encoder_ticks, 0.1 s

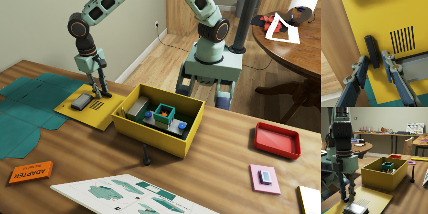R joints 35 38 -18 85 12 59 41, 408 -413 38, 0 -1 -100, 99 -12 0, 32. Torso joints 227. Base. Camera 905 56 545, -66 -25 -71, -32 95 -4
2447,2477,1842,3014,2190,2720,2510,32,227,0,0,2048

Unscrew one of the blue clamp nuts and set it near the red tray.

2446,2468,1840,3011,2188,2732,2512,32,227,0,0,2048
